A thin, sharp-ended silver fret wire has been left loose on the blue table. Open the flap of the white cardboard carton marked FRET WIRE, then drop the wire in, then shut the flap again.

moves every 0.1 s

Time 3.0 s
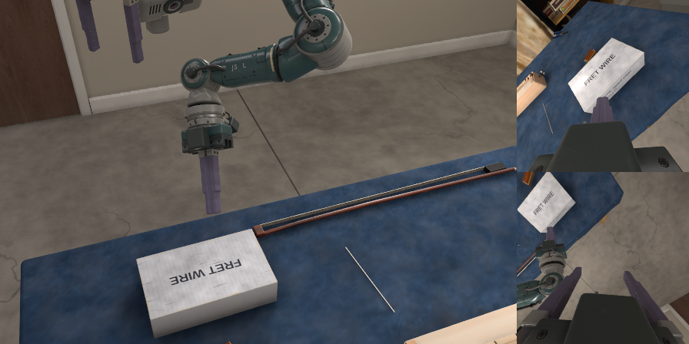C540 R445599440500600500410500545080e403560471 L485654400510567426410538522000e531589436

L486532500483499499500
L490523500488499499500
L494513499493500499500
L498505499
hold
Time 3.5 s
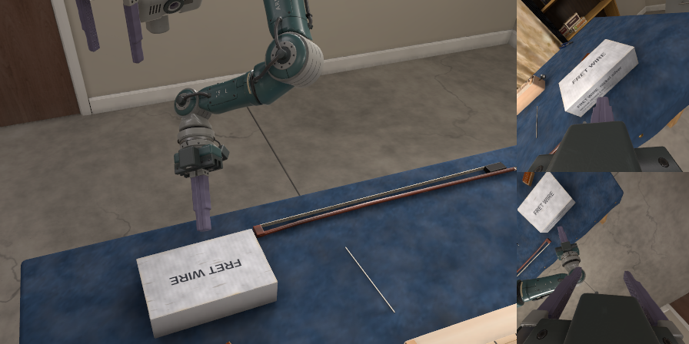C540 R445599440500600500410500545080e403560471 L481663400511554417411542515000e520601440

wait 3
L500500499
hold
hold
L501501499
L503505493
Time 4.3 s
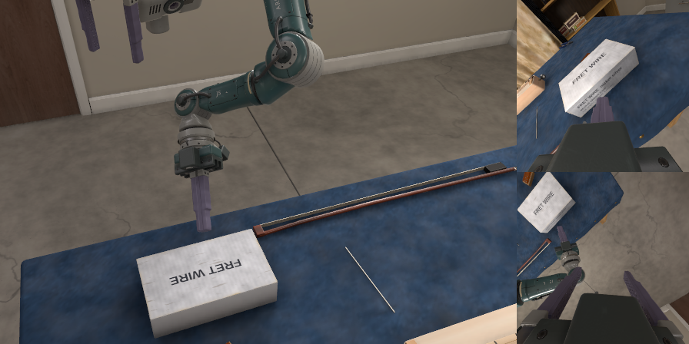C540 R445599440500600500410500545080e403560471 L481663400511555417410542515000e520601440

L506509486
L507509484
L506506487
L504501490
L502496493
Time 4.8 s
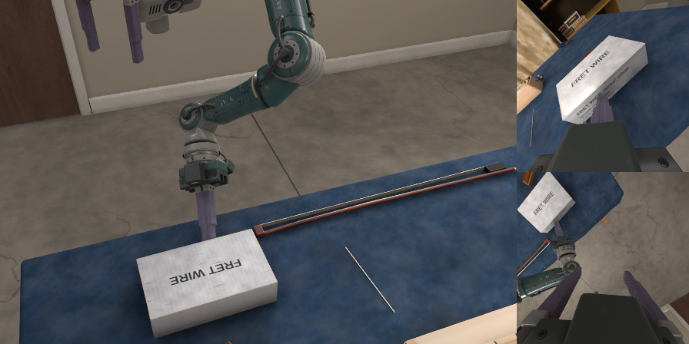C540 R445599440500600500410500545080e403560471 L484667393512555417410542515000e521600439

L501492496
L501490498
L501488498
L501486497
L502482495
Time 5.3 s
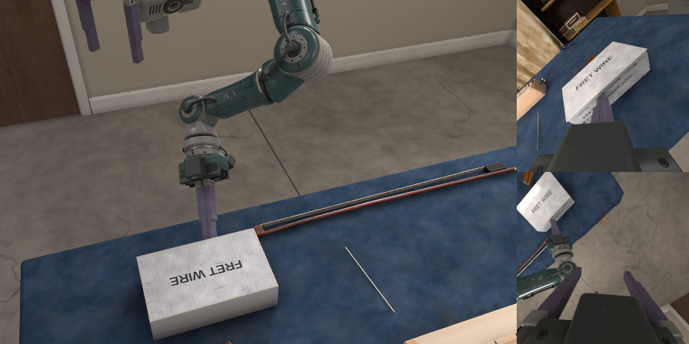C540 R445599440500600500410500545080e403560471 L484661392511555417410542515000e524597438

L503478493
L504474488e509483493
L506471484e510480492
L507469479
L509470476
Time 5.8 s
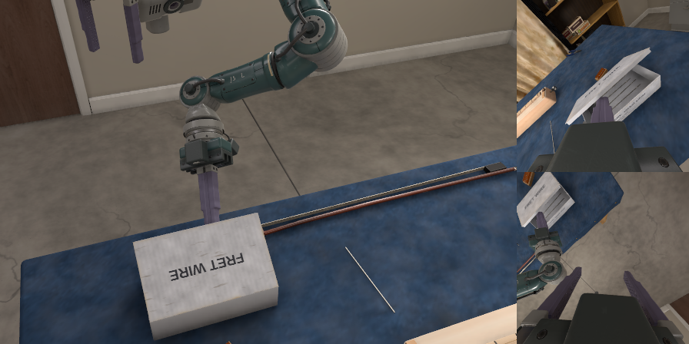C540 R445599440500600500410500545080e403560471 L487647385511555417411542515000e529589435

L510472472
L512476469
L513482466
L513488465
L512493468
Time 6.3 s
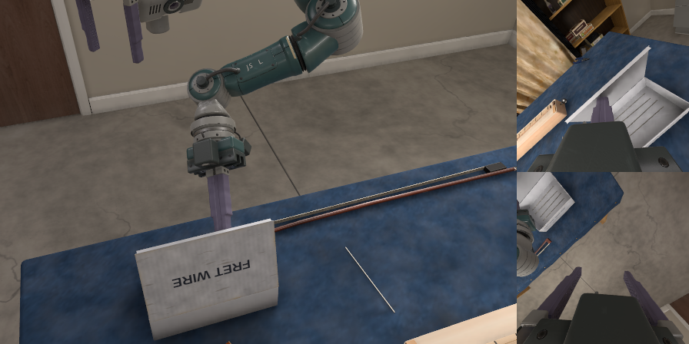C540 R445599440500600500410500545080e403560471 L493636368511555417411542515000e534581434

L510496474
L508500481
L505501486
L503501492
hold
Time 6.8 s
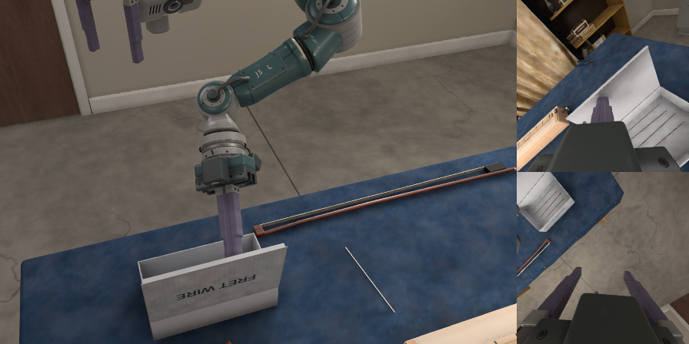C540 R445599440500600500410500545080e403560471 L496636359511555417411542515000e534580433

hold
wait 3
L499500501
hold
hold
hold
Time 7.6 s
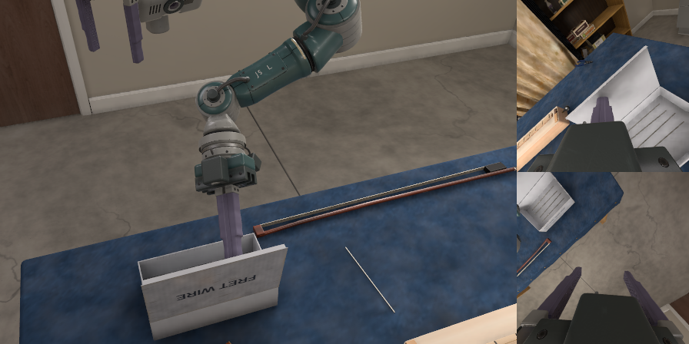C540 R445599440500600500410500545080e403560471 L496636359511555417411542515000e534580433

L501501511502497502500
L503501524504493505500
L509502535506490507500e512494505
L514504538508488509525
L525510532509486510500
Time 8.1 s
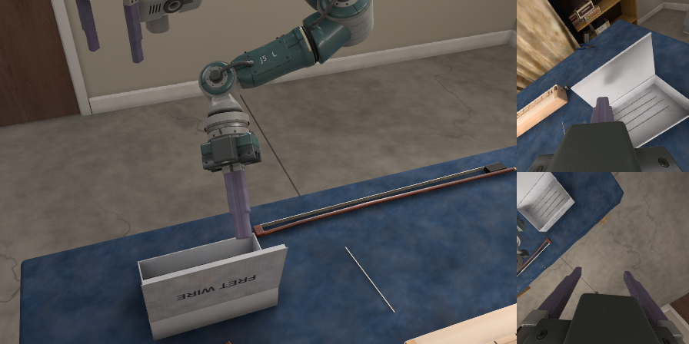C540 R445599440500600500410500545080e403559471 L500637373516564425405530505000e538578435

L535516522510486510500
L544521515510486510500
L547522511510486510500
L547523509509486510500
L548522509509486510500
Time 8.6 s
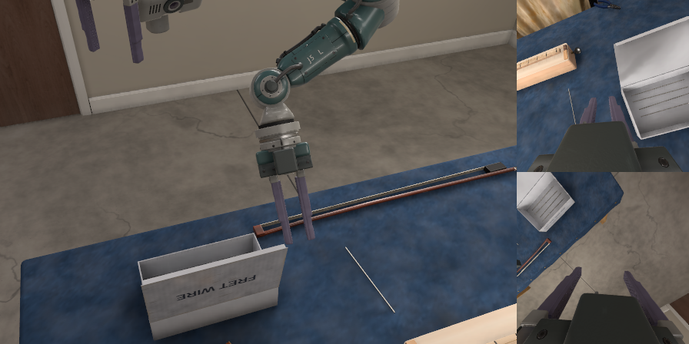C540 R445599440500600500410500545080e403560471 L523648380520579442402514484025e549574443

L548522509510486510500
L547522509510486510500
L545522509509487510500
L540519508508489509500
L530514505506491506500
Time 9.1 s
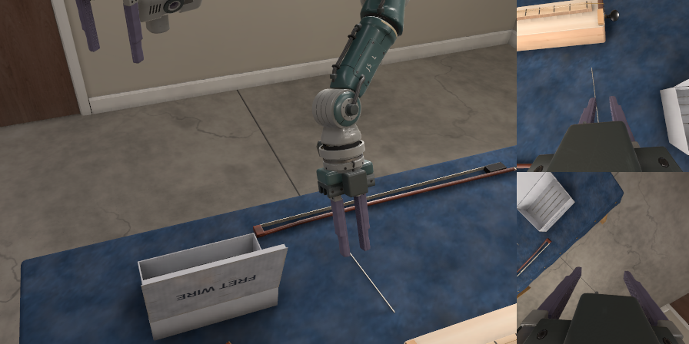C540 R445599440500600500410500545080e403560471 L546659384517590460407501464025e555572449

L520508503503494504500
L509504502502497502500
L504501501
hold
hold
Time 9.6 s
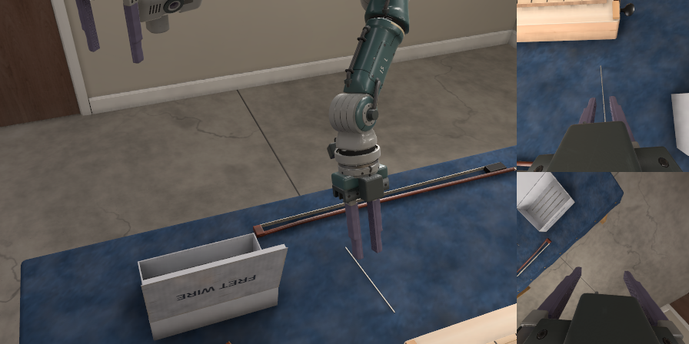C540 R445599440500600500410500545080e403560471 L550660385516591463408500460025e555572449

L502507496
L504513491
L505517489
L505516491
L503515494
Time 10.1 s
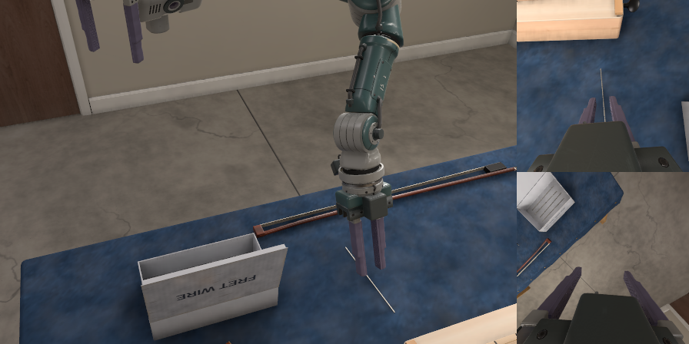C540 R445599440500600500410500545080e403559471 L552667380516591463408500460025e551577445

L502514497
L501512499
L500510500
L500506500
hold
L500503500500500500475
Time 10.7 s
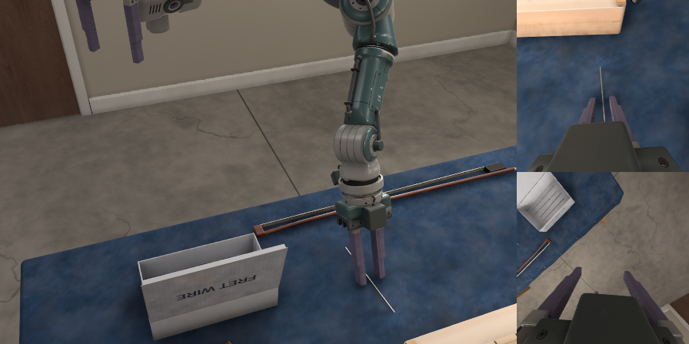C540 R445599440500600500410500545080e403559471 L552671380516591463408500460025e548580444

hold
hold
hold
hold
hold
hold
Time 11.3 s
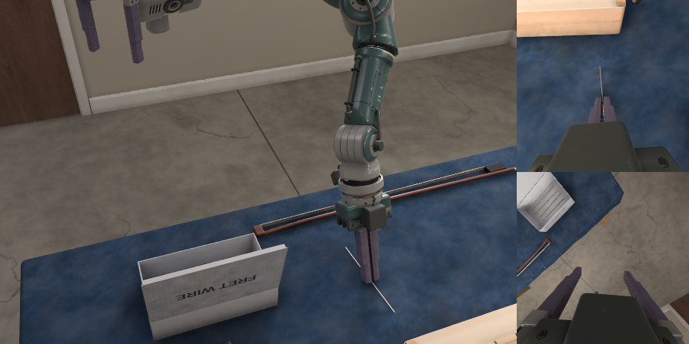C540 R445599440500600500410500545080e403560471 L552671380516591463408500460001e548580444

hold
L500499501
L500492501
L500482500
L500474499
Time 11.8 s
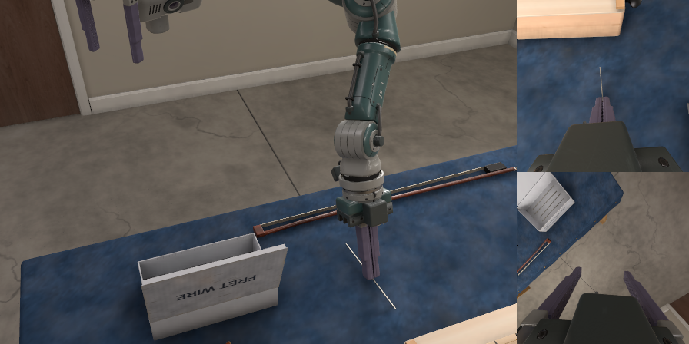C540 R445599440500600500410500545080e403560471 L552668380516591463408500460001e550578445

L500469499
L500467500
L500470500
L500478500
L500487500
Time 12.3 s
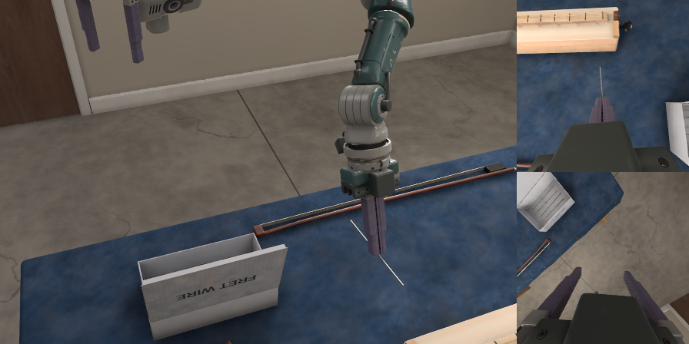C540 R445599440500600500410500545080e403559471 L552653380516591463408500460001e555570449

hold
hold
hold
L490499505500506499500
L480497511499512498500
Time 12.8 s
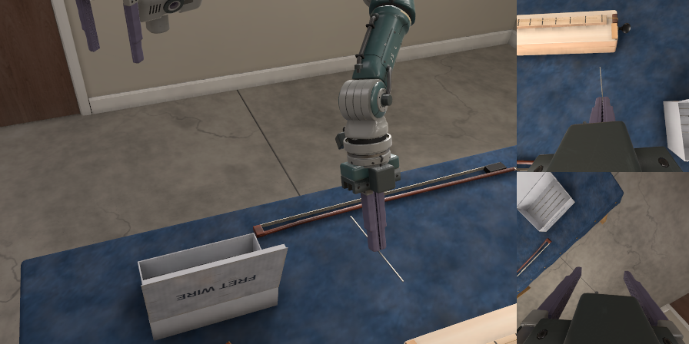C540 R445599440500600500410500545080e403559471 L551651381515591462407500463001e556569450

L473497515499517497500
L471497517499518497500
L469496516499519497500
L469496515499519497500
L468497511499520496500
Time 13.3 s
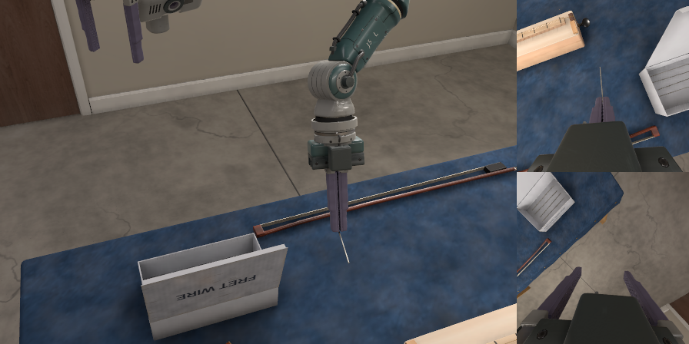C540 R445599440500600500410500545080e403559471 L536649389507590456400505494001e559566454

L468498508499520497500
L467498504499520497500
L468498500499519497500
L467498495499519497500
L468499491499519497500
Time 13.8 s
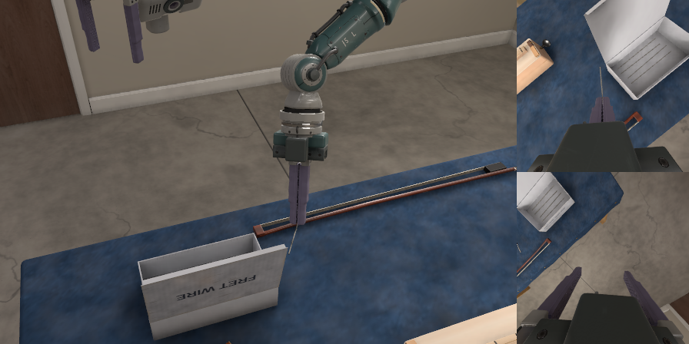C540 R445599440500600500410500545080e403559471 L519648390497589454405512529001e557568451

L468500488499520497500
L469500486499519497500e486506483
L468499485499519497500
L468499484499519497500
L468501486499520496500
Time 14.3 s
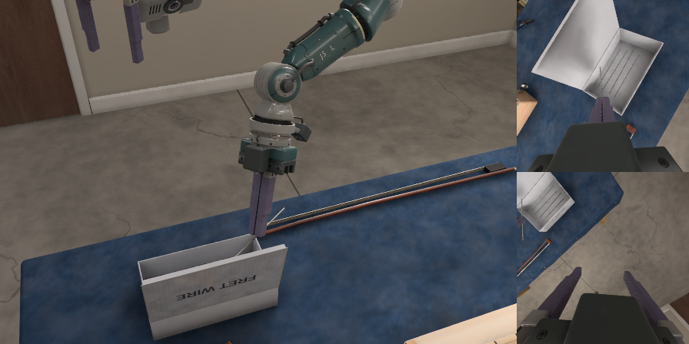C540 R445599440500600500410500545080e403560471 L502648383486588455421518559001e550572443

L468500485499520496500
L468502485499520497500
L469505485499518497500
L474515487499515497500
L479525489499512498500
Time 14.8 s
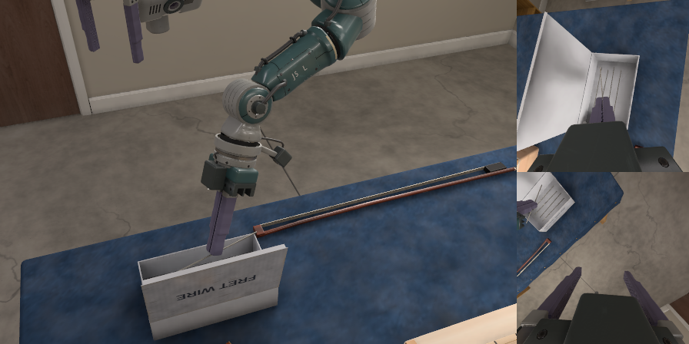C540 R445599440500600500410500545080e403560471 L486651376477589460446523581001e538577435

L488532492499507499500
L494534495
L499529498
L500521499500500500512
L501511499
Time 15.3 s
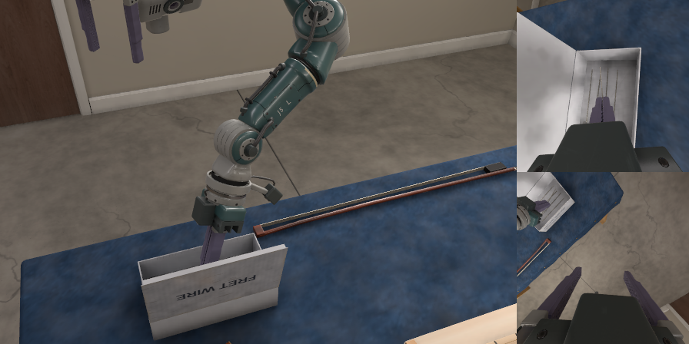C540 R445599440500600500410500545080e403560471 L483666373476589461452524584001e529584433

hold
hold
L500500500
hold
hold
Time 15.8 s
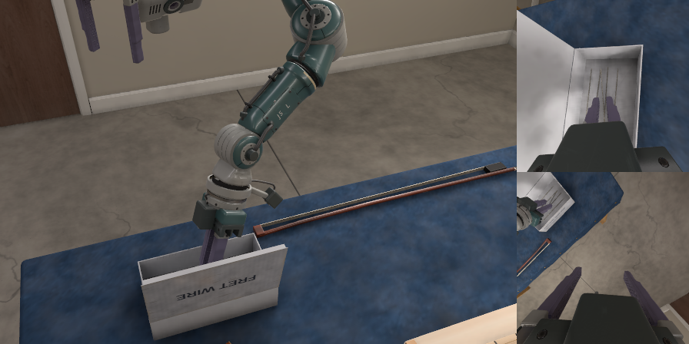C540 R445599440500600500410500545080e403560471 L483667373476589461452524584013e528585433

hold
hold
hold
L500488499498500499500
L501475498496500499500
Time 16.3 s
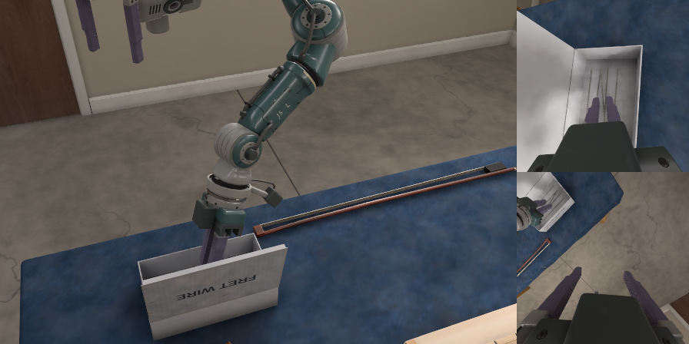C540 R445599440500600500410500545080e403560471 L483665373476588460452525584013e529584433

L502461496493500498500
L502451495492500497500
L502445492491500497500
L504443489489500496500e513479502
L505444486488500496500e511479502
